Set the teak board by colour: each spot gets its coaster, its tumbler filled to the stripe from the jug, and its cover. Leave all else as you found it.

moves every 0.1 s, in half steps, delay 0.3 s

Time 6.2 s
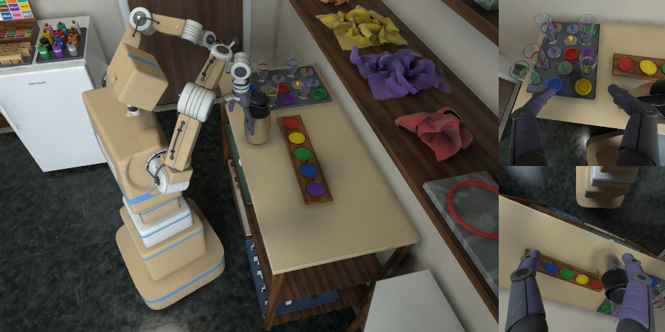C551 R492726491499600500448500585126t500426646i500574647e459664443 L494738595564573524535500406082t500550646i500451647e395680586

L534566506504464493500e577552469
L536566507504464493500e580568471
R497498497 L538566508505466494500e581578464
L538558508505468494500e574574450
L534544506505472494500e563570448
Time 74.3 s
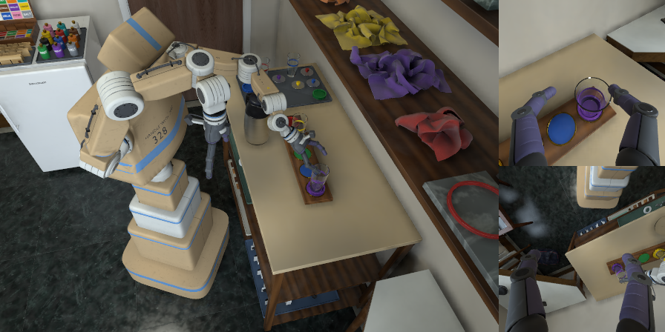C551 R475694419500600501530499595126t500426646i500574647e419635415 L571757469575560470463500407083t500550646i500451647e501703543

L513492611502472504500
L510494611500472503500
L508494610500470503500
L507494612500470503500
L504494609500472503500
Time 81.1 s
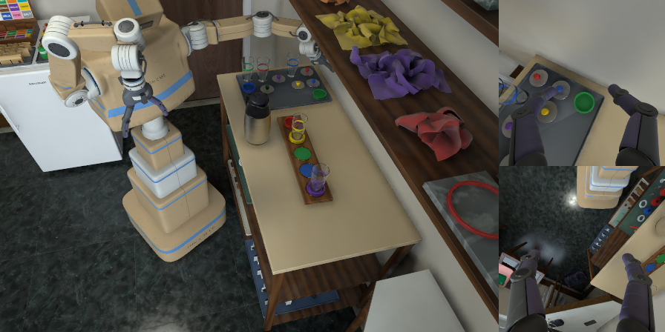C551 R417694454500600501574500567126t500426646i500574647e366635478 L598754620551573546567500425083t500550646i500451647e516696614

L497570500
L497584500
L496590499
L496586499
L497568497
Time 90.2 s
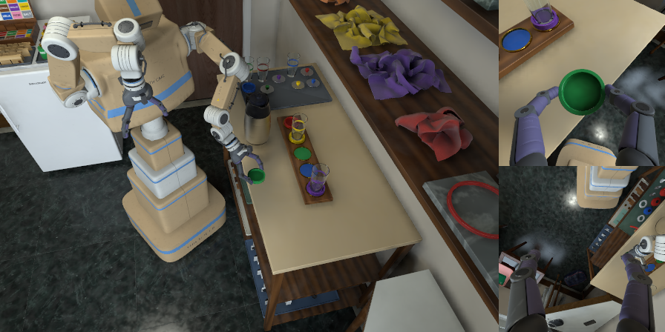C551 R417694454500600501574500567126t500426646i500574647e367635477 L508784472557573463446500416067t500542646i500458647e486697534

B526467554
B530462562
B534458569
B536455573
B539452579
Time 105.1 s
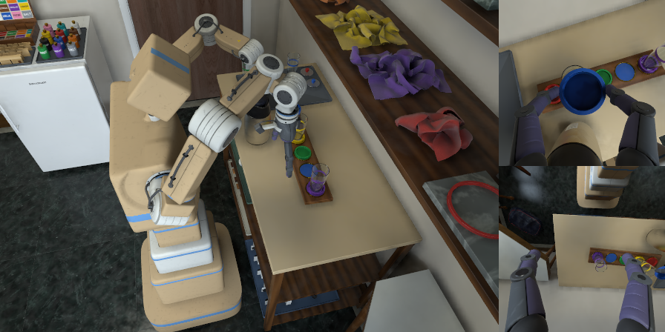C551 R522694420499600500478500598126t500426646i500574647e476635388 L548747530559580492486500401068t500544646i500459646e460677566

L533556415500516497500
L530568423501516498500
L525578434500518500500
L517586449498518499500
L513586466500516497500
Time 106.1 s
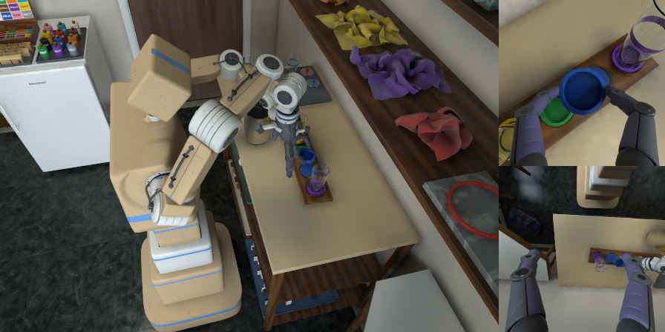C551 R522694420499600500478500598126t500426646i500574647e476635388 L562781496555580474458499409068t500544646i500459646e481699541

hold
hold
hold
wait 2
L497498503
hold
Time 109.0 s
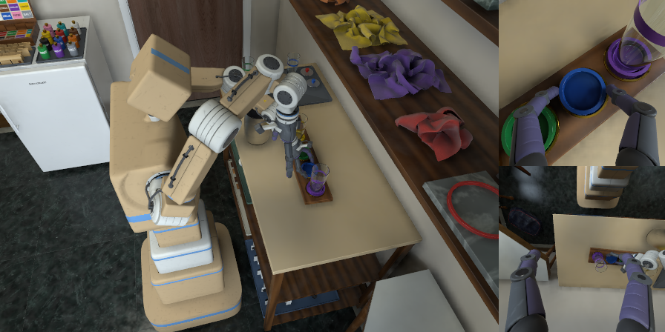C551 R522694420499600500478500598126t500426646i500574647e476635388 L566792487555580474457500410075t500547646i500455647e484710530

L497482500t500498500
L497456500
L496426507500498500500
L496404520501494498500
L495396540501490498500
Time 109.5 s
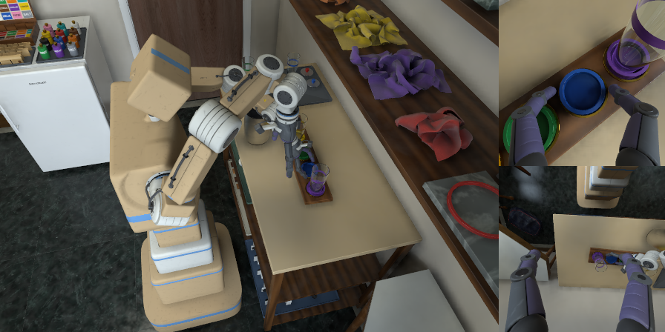C551 R522694420499600500478500598126t500426646i500574647e476635388 L566791487555579474457500410084t500551646i500450647e484709530

L494396556501486498500
L493406570501482498500
L492418580503480497500
L488428590503478497500
L486438596503476497500
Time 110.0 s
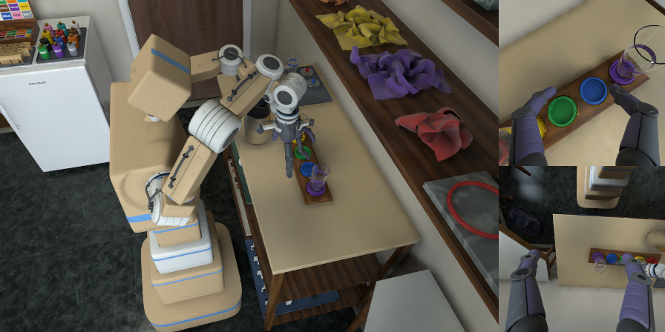C551 R522694420499600500478500598126t500426646i500574647e476635388 L565767496558579479465501406083t500550646i500450647e482693539

L484444602503474497500
L481452605503474497500
L478460605504472495500
L476466608504472495500
L473474606503472497500
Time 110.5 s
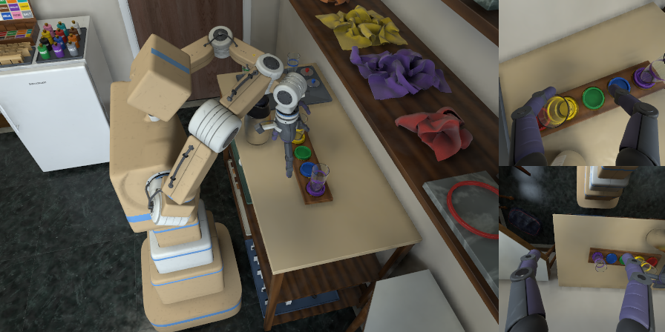C551 R522694420499600500478500598126t500426646i500574647e476635388 L562750521563577493485504401083t500550646i500450647e473682552

L470476609503472497500
L467480606504472495500
L465484605504472495500
L463488608501472496500e463498531
L460490608501472496500
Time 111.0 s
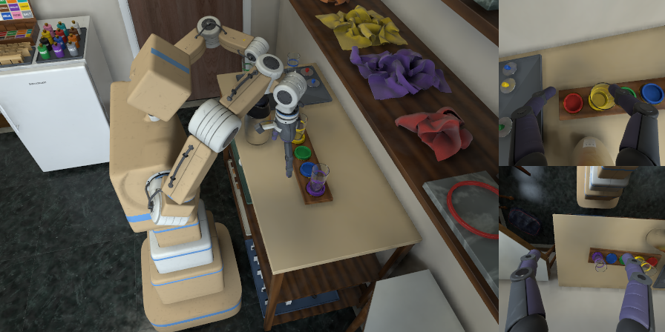C551 R522694420499600500478500598126t500426646i500574647e476635388 L555743550566575511510506401083t500550646i500450647e462679564

L460490602503472497500
L457494603503472497500
L455496601504472495500
L450498602504472495500
L447498602503472497500
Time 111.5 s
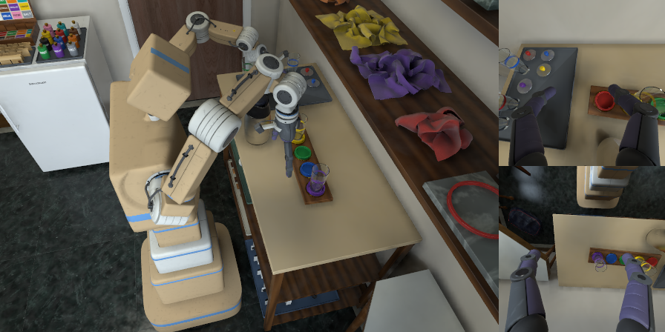C551 R522694420499600500478500598126t500426646i500574647e476635388 L545741579563572528534506406083t500550646i500450647e451679574

L445502601501472496500
L445504598501472496500
L442506598501472496500
L442506595503474497500
L436508596503472497500
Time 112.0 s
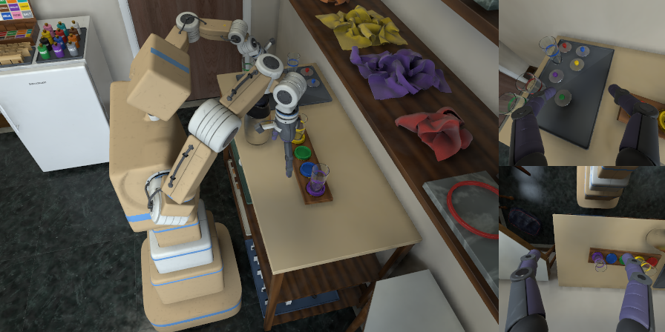C551 R522694420499600500478500598126t500426646i500574647e476635388 L532742606557569544556506418083t500550646i500450647e440683580

L435508594503472497500e477510509
L436510590501472496500
L433510587501472496500
L430514588501472496500
L430512585503472497500
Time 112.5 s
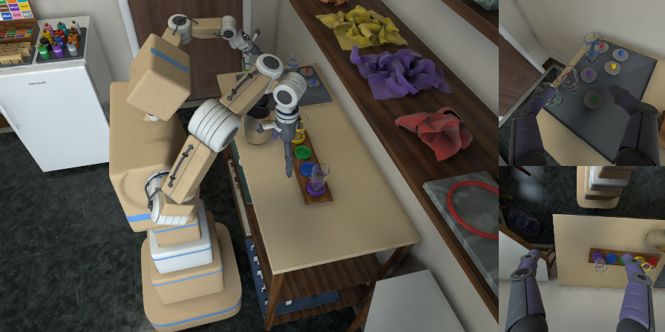C551 R522694420499600500478500598126t500426646i500574647e476635388 L516745632547567557575504433083t500550646i500450647e430687584

L426514586501472498500
L425514581500472497500
L425514578501472496500
L434510565500476497500
L447504549501482498500
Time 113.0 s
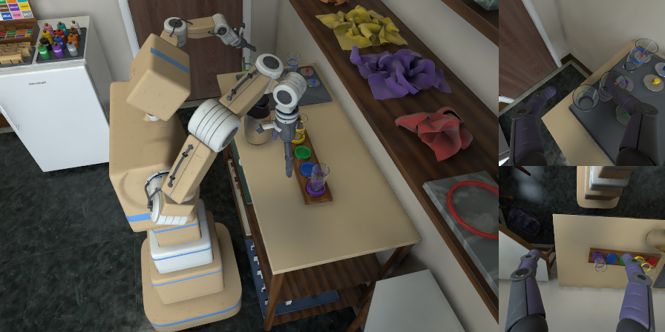C551 R522694420499600500478500598126t500426646i500574647e476635388 L497750655533566567589502454083t500550646i500450647e425691586

L469498526501488498500
hold
L496494499
hold
hold
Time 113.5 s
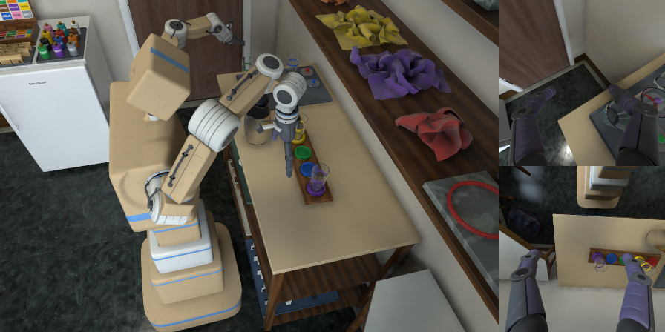C551 R522694420499600500478500598126t500426646i500574647e476635388 L484752669523566572595500470083t500550646i500450647e424693586

hold
hold
L498496496
L498496493
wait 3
B499502498
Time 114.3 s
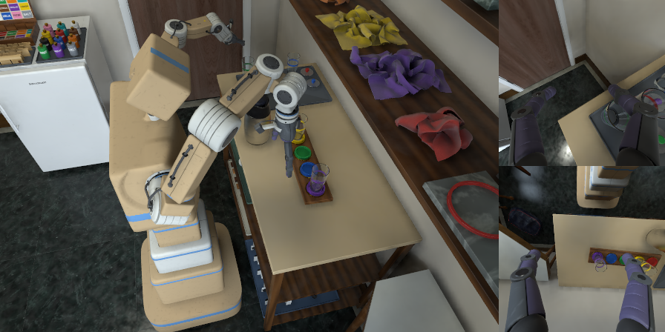C551 R522694420499600500478500598126t500426646i500574647e476635388 L484752669523566572595500470083t500550646i500450647e425693586

B497507491
B493515481
B490523470
B487531461
B485538453
B483542447
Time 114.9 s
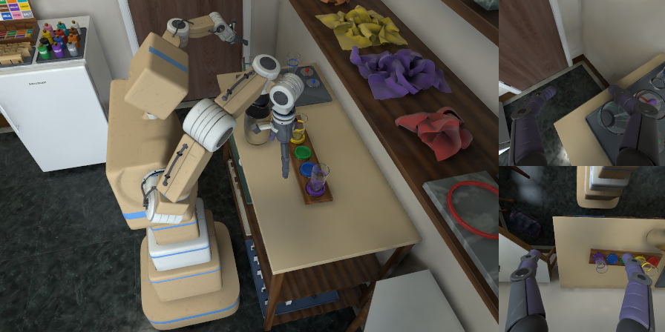C551 R519694420499600500482499598126t500426646i500574647e473635389 L490752669525566571594500466083t500550646i500450647e426694588

B481547440
B480549438
B480550437
B480550437
B481548439
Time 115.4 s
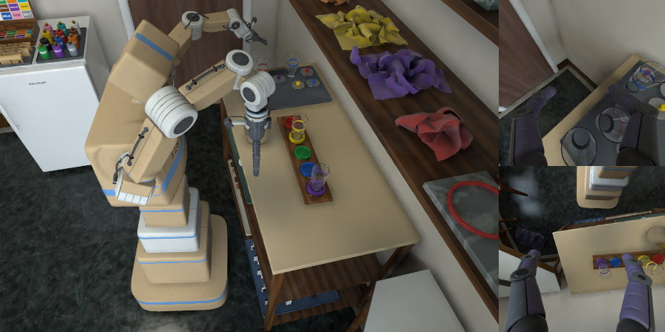C551 R500694422499600500500500600126t500426646i500574647e451635400 L519752673538566565586500449083t500550646i500450647e440694604

B482545443
B483541449
B486534457
L495494496 B489527466
B491520474
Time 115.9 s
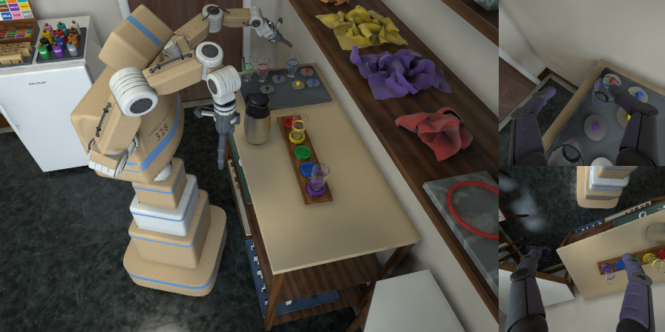C551 R480694429500600501522500598126t500426646i500574647e427635417 L552752669551566555573500432083t500550646i500450647e461693619

B494512485
hold
hold
hold
hold
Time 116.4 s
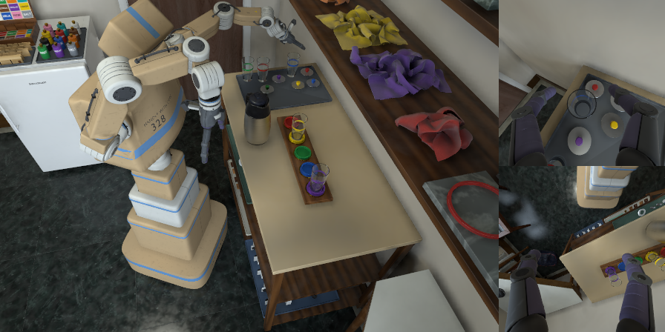C551 R471694433500600500531500595126t500426646i500574647e416635428 L567752666556566550566500425083t500550646i500450647e473693625

hold
L493520502
L493542499
L491550498
L491542498
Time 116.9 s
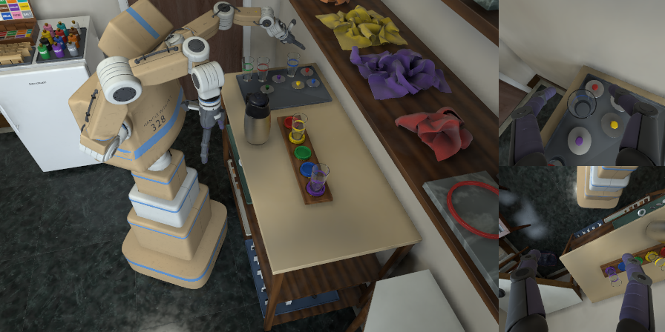C551 R471694433500600500531500595126t500426646i500574647e416635429 L566752666556566550566500425083t500550646i500450647e472693625

L492524501
hold
hold
hold
L497496497500498500500
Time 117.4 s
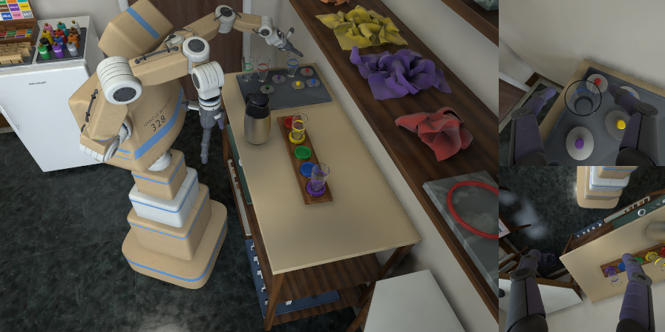C551 R471694433500600501531500595126t500426646i500574647e416635429 L565763666556566550566500425083t500550646i500450647e473697625

hold
hold
hold
L495510496
L494524495
L494536495500502500500
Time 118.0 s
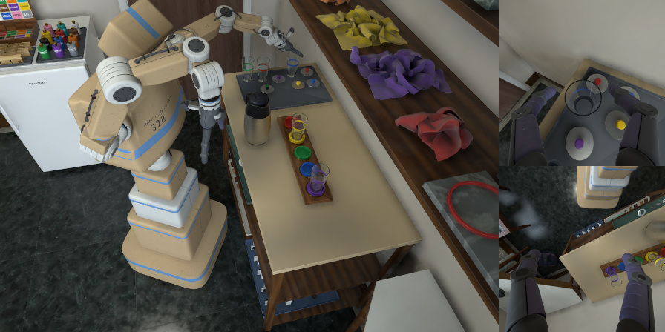C551 R471694433500600501531500595126t500426646i500574647e416635429 L565763666556566551567500426083t500550646i500450647e473697625

L495540496
L495536496
L495526496
L496512499
hold
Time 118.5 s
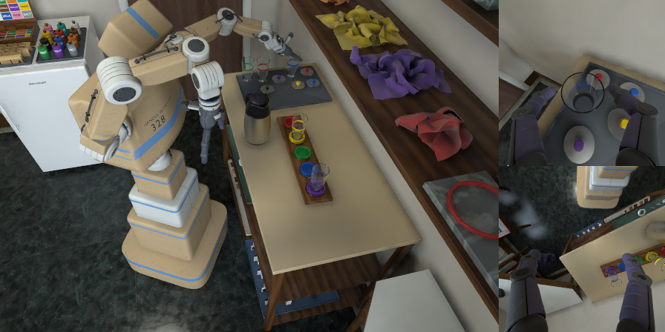C551 R471694433500600501531500595126t500426646i500574647e416635429 L565771665556566550567500425083t500550646i500450647e475700624

L497496497
hold
Lt500496500i500504500
hold
Li500504500
Lt500498500i500504500
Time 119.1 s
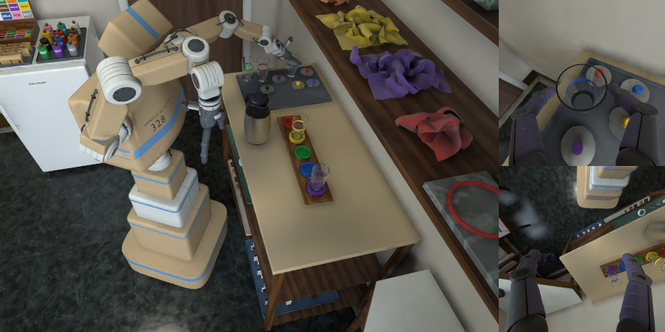C551 R471694433500600501531500595126t500426646i500574647e416635429 L565775665556566550566500425083t500550646i500450647e476702623

Lt500498500i500504500
Lt500498500i500505500
Lt500503500i500505500
Li500505500
Li500505500
Li500505500
Lt500499500i500501500
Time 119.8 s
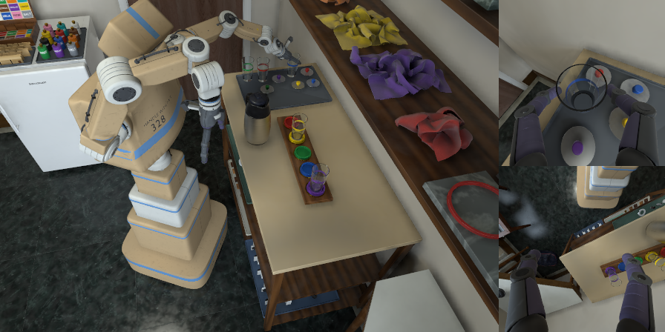C551 R471694433500600501531500595126t500426646i500574647e416635429 L565775665556566550566500425070t500546646i500459647e476702623

Lt500494500i500506499
Lt500487499i500515497
Lt500483498i500524494
Lt500485498i500522494
Lt500481497i500525493
L498492499
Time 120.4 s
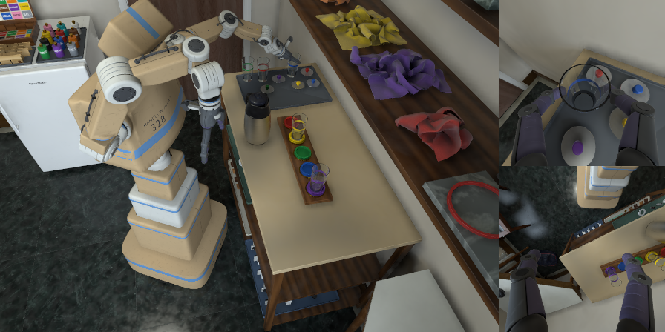C551 R471694433500600501531500595126t500426646i500574647e416635429 L565775665556566550566500425059t500542646i500467646e476702623

L510474495500502500500
L526454488500506500500
L545444463500512500500
L556446438500516500500
L553456414500516500500
L543466397498518499500
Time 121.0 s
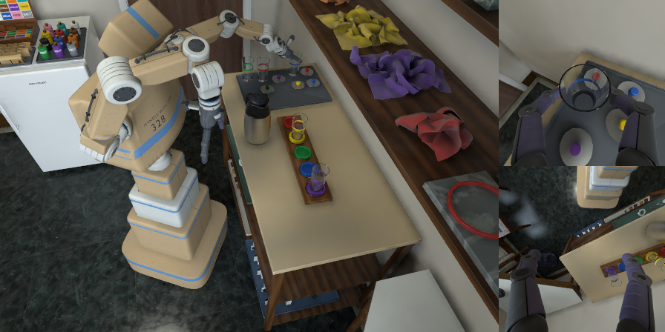C551 R471694433500600500531500595126t500426646i500574647e416635429 L568771664557566549565500424058t500542646i500467646e477701622

L529474390500518497500
L520480388500518500500
L514484388500518500500
L511486383500520500500
L507488385500520500500
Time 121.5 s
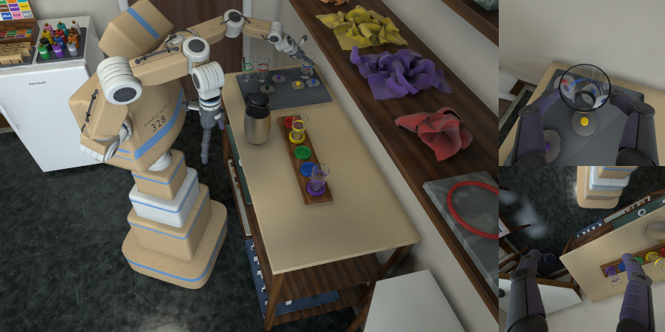C551 R471694433500600501531500595126t500426646i500574647e415635429 L581762642564566540553500415058t500542646i500467646e483697615

L504490385500518500500
L501492382500518500500
L498492380500518500500
L495494383498520499500
L494494384498520499500
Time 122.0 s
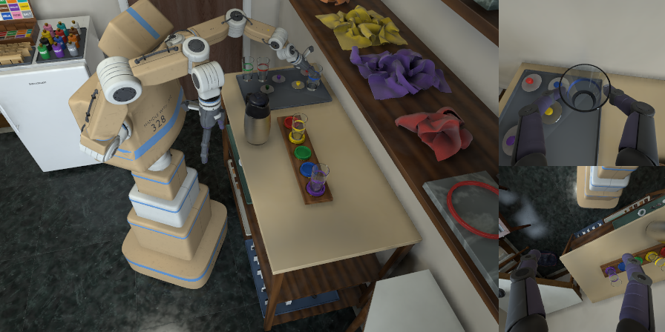C551 R471694433500600501531500595126t500426646i500574647e415635429 L585760613569566529538500408058t500542646i500467646e486694610

L491494384499518502500
L488494385499518502500
L487496380500520500500
L486496385500518500500
L484496386500518500500
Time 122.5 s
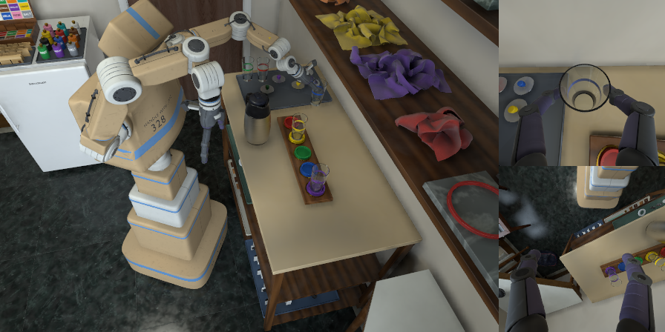C551 R471694433500600500531500595126t500426646i500574647e415635429 L585759583573566517522500403058t500542646i500467646e491693602

L481496387500518500500
L480498385500520500500
L479498387498520499500
L476498387498520499500
L473498390500518500500
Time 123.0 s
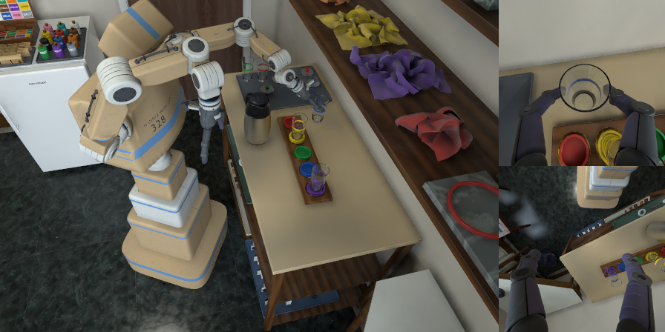C551 R471694433500600500531500595126t500426646i500574647e415635429 L582759552575566505506500400057t500542646i500467646e496693589

L470496387500518500500
L469496386500518500500
L465496391500518500500
L460498390500520500500
L458498395498518499500
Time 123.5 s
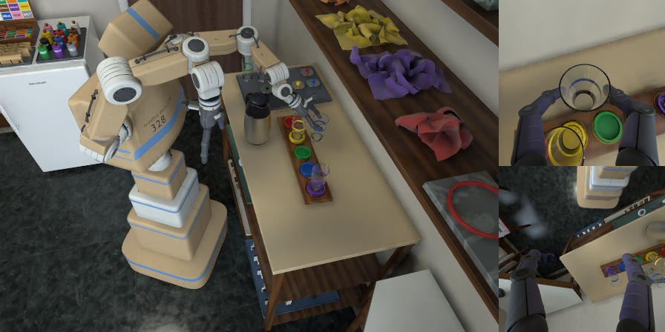C551 R471694433500600500531500595126t500426646i500574647e415635429 L577760522575566492489500401058t500542646i500467646e499693573

L458498401498518499500
L464496422500514500500
L470494443500510500500
L482494469
hold
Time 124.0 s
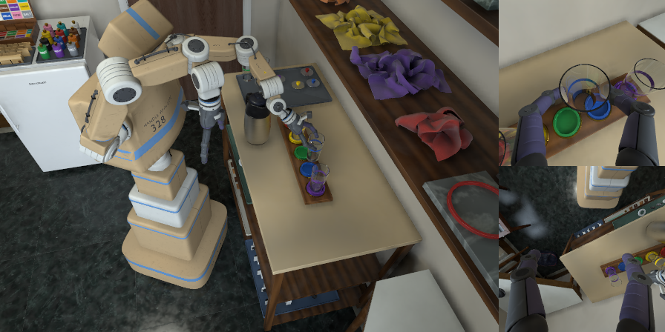C551 R471694433500600501531500595126t500426646i500574647e415635429 L568761494572566480473500404058t500542646i500467646e498695557

hold
hold
hold
L496496502
hold
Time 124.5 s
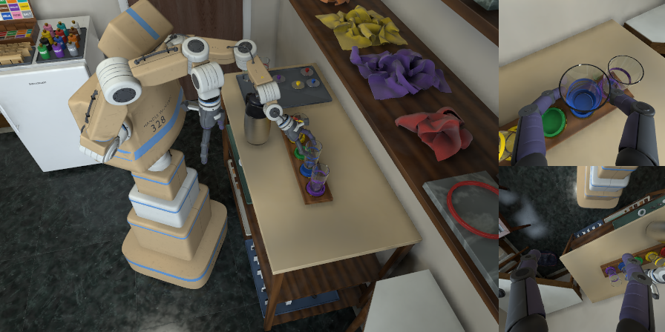C551 R471694433500600501531500595126t500426646i500574647e415635429 L565760486571566477469500405058t500542646i500467646e497695552

hold
hold
hold
L497496503
L499496504
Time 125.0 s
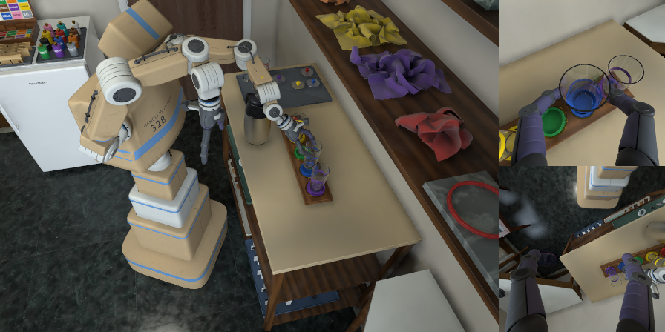C551 R471694433500600501531500595126t500426646i500574647e415635429 L565760486571566477469500405058t500542646i500467646e497695552

hold
hold
hold
L499510504497502500500
L502524507
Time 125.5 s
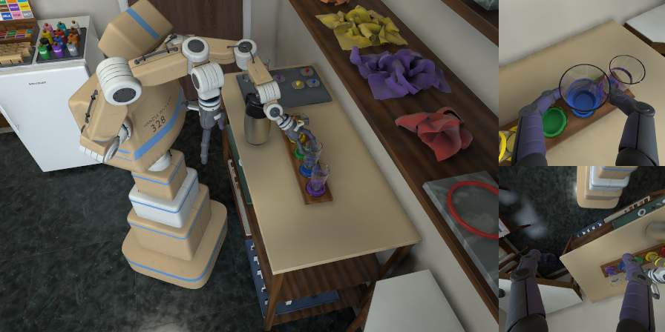C551 R471694433500600501531500595126t500426646i500574647e415635429 L565761487571566477469500405058t500542646i500467646e497695552

L502534507497500500500
L500532503
L497526500
L496518502
L497506500
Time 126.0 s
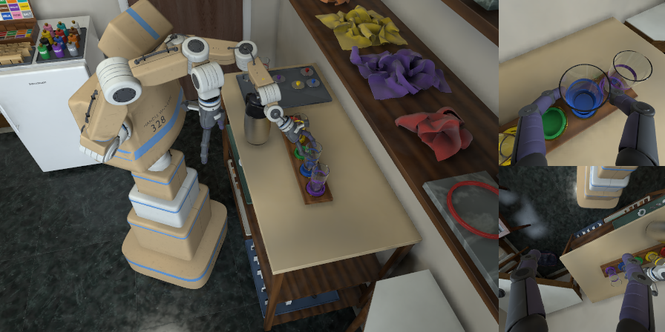C551 R471694433500600501531500595126t500426646i500574647e415635429 L566765488571566475469499405058t500542646i500467646e497698554

hold
hold
L496496502
hold
Lt500486498i500519496
